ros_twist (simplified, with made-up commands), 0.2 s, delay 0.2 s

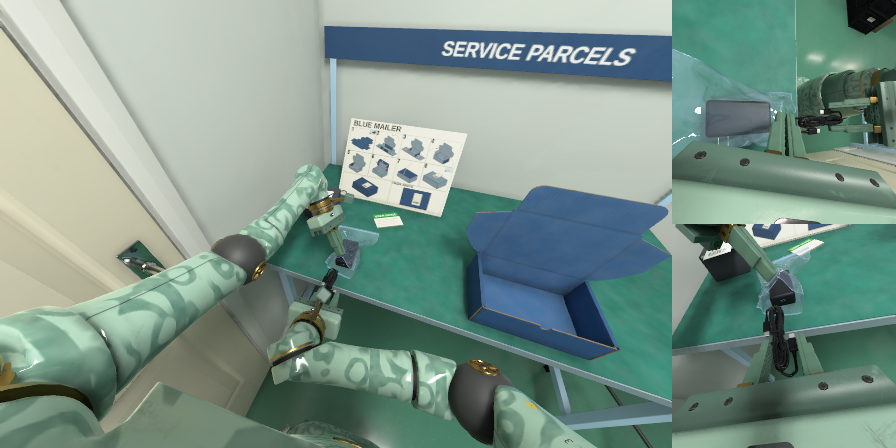R 407 121 48, 85 -2 -52, -2 -100 0, 34. L 531 123 82, -38 -50 -78, -92 27 28, 2. Base. Head 16 45. Camera 140 22 589, 68 20 -70, 28 -96 0

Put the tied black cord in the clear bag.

right_twist: {linear: {x: 0.073, y: -0.025, z: 0.012}, angular: {x: 0.00, y: 0.00, z: -0.04}}
right_gripper: {position: 0.029}
left_twist: {linear: {x: 0.004, y: -0.001, z: 0.002}, angular: {x: 0.00, y: 0.00, z: 0.00}}
left_gripper: {position: 0.000}
cmd_vel: {linear: {x: 0.000, y: 0.000}, angular: {z: 0.00}}
head: {pan: 0.00, tilt: 0.00}
